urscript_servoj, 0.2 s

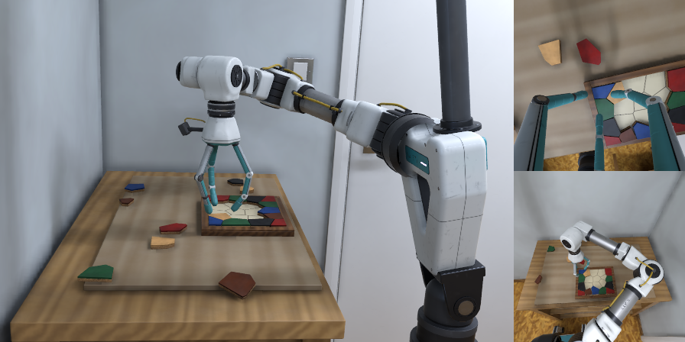R joints 117 53 -91 109 -76 98 11, 483 -182 77, -1 0 -100, -69 -72 1, 52, tips 0 -33 199, 28 16 200, -28 16 200. Torso joints 213. Base. Camera 550 1040 476, -12 -96 -25, -99 11 4
servoj([2.0450, 0.9232, -1.5967, 1.9038, -1.3314, 1.7181, 0.1867])
rq_move(179)
set_thumb([0.000, -0.033, 0.199])
set_index([0.028, 0.016, 0.200])
set_middle([-0.028, 0.016, 0.200])
set_torso([0.213])
set_base([0.000, 0.000, 0.0000])

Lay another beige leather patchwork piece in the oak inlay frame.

servoj([2.0271, 0.7595, -1.6121, 1.7034, -1.3540, 1.6924, 0.4060])
rq_move(178)
set_thumb([0.000, -0.033, 0.200])
set_index([0.029, 0.017, 0.200])
set_base([0.000, 0.000, 0.0001])
